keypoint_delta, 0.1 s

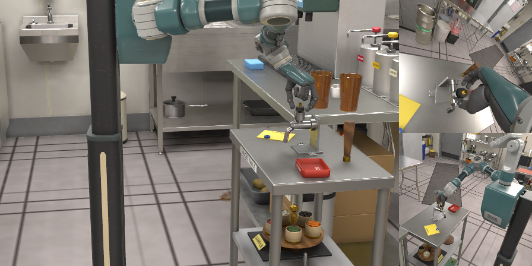R 315 505 1922, 0 100 0, 92 0 -40, 33, tips 15 23 124, 24 71 125, 6 71 125, -10 41 61, -21 39 57. Base. Camera 652, 0 30 96, 100 -1 0

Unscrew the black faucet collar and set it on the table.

R501500501516501518483501476t500500500i500501500m500500500r500500502l500500501 B500500500
